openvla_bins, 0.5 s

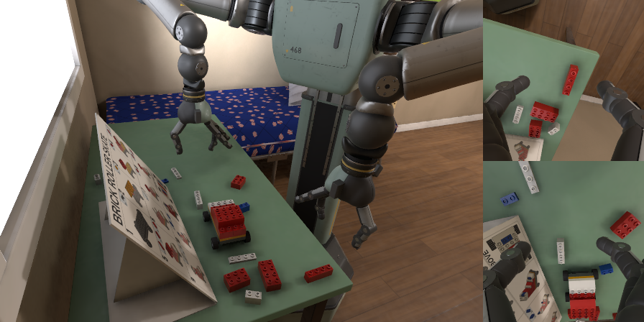R -135 -40 842, -5 87 50, 95 -12 30, 75, tips 0 -48 145, 23 103 129, 0 45 146, -23 97 134. L 207 140 609, -5 85 52, 54 46 -70, 77, tips 0 49 145, 23 -103 129, 0 -46 146, -23 -103 129. Base. Camera 530, 5 -86 -50

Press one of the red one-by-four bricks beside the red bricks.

109 106 160 128 127 129 153 128 128 128 128 128 128 128 128 128 128 127 129 121 135 123 126 189 164 156 128 128 128 128 128 128 128 128 128 128 128 128 128 128 128
